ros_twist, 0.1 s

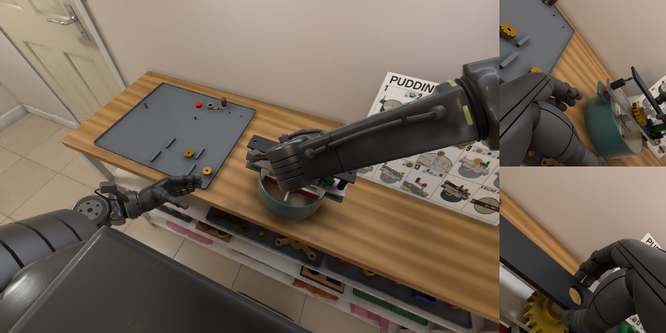R 469 57 175, 26 -4 -96, 96 -2 27, 35, tips 12 15 104, 19 61 105, 5 63 106, -8 36 47, -18 35 42. L 299 266 126, 29 -96 -3, -89 -29 36, 81, tips 13 10 103, 18 -89 104, 3 -90 105, -11 -90 102, -24 -88 86. Base. Camera 119 32 588, 54 24 -81, 41 -91 0

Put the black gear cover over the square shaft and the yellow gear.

right_twist: {linear: {x: -0.010, y: 0.002, z: -0.010}, angular: {x: 0.00, y: 0.00, z: 0.00}}
right_gripper: {position: 0.020}
right_thumb: {thumb_x: 0.000, thumb_y: 0.000, thumb_z: 0.000}
right_index: {index_x: 0.000, index_y: 0.000, index_z: 0.000}
right_middle: {middle_x: 0.000, middle_y: 0.000, middle_z: 0.000}
right_ring: {ring_x: 0.000, ring_y: 0.000, ring_z: 0.000}
right_little: {little_x: 0.000, little_y: 0.000, little_z: 0.000}
left_twist: {linear: {x: 0.000, y: 0.000, z: 0.000}, angular: {x: 0.00, y: 0.00, z: 0.00}}
left_gripper: {position: 0.081}
left_thumb: {thumb_x: 0.000, thumb_y: 0.000, thumb_z: 0.000}
left_index: {index_x: 0.000, index_y: 0.000, index_z: 0.000}
left_middle: {middle_x: 0.000, middle_y: 0.000, middle_z: 0.000}
left_ring: {ring_x: 0.000, ring_y: 0.000, ring_z: 0.000}
left_little: {little_x: 0.000, little_y: 0.000, little_z: 0.000}
cmd_vel: {linear: {x: 0.000, y: 0.000}, angular: {z: 0.00}}
